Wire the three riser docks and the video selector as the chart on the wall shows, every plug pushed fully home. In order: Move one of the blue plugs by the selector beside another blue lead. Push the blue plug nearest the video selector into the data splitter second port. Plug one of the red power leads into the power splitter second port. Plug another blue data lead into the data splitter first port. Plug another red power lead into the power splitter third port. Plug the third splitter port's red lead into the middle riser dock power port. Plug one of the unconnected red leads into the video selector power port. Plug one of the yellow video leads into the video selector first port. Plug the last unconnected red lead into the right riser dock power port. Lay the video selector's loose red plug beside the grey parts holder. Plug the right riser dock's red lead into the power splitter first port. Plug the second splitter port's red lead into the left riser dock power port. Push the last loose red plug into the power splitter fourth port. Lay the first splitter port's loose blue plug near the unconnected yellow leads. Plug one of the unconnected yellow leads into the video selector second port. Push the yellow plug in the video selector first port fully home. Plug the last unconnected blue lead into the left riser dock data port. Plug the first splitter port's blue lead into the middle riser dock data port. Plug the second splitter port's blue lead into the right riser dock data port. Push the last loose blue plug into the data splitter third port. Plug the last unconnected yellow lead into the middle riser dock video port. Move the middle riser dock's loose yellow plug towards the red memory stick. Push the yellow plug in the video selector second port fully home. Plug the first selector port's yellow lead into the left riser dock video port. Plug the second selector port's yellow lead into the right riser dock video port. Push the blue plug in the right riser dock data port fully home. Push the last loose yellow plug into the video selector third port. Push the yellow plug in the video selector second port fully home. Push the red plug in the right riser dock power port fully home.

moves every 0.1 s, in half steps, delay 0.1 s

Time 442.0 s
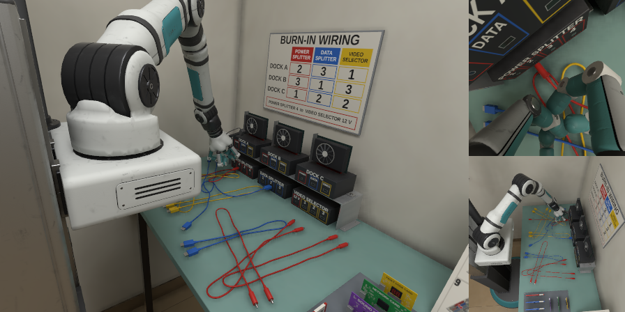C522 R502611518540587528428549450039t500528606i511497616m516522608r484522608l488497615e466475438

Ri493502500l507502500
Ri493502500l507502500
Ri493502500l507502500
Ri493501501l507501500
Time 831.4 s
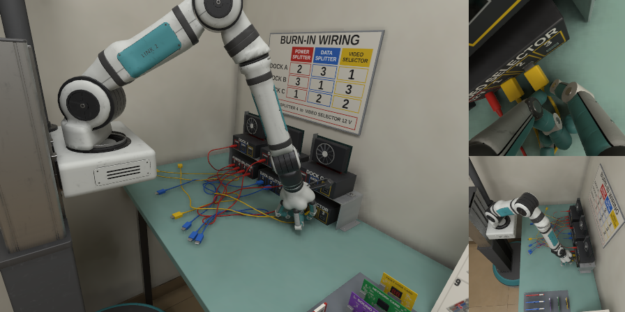C522 R563623435540588527428548450039t500528600i506498646m516522608r484522608l490498647e489479414

hold
hold
hold
R504494502
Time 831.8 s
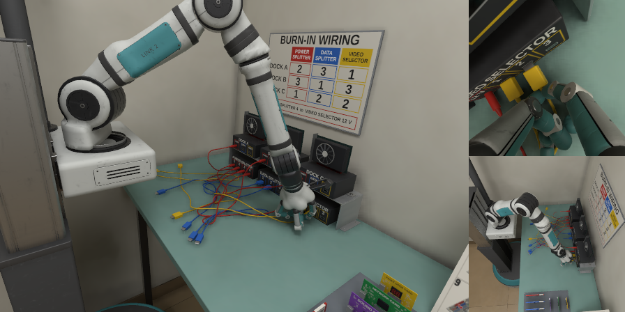C522 R563623435540588527428548450039t500528600i504498645m516522608r484522608l489498648e489479414

R510490503
R513488507
R513488509i501498500
R515490511i501495500
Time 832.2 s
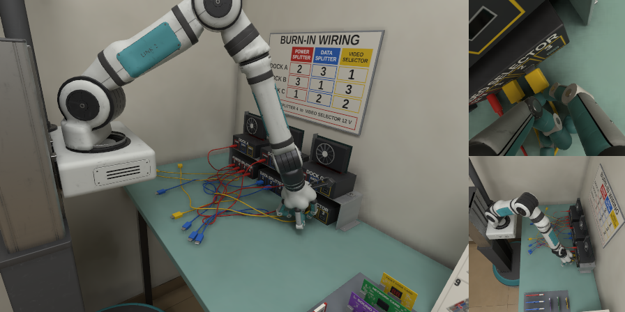C522 R564622435540588527428548450039t500528600i504502644m516522608r484522608l489502647e489478414

R517492511i500491500
R519494511i498487500
R519494511i496486501
R515496509i494486501
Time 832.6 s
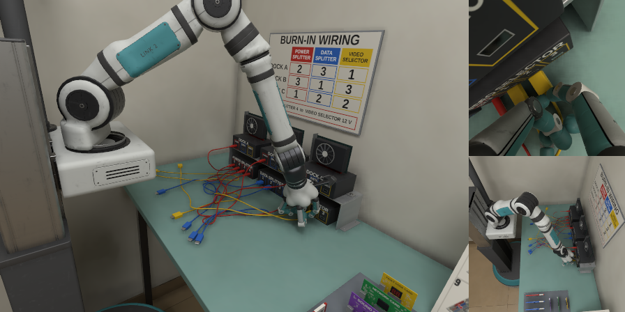C522 R566621436539588527428548450039t500528600i507503643m516522608r484522608l492504645e489479415

hold
hold
R502500502
R494502496
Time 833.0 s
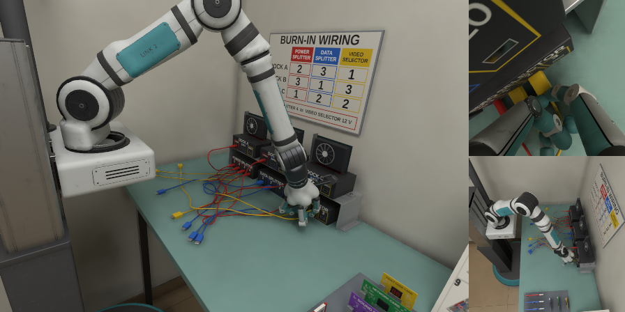C522 R566621436539588527427548450039t500528600i505503644m516522608r484522608l490504646e489479415

R496502496
Ri496492499l509499495
Ri496495499l509502495
hold
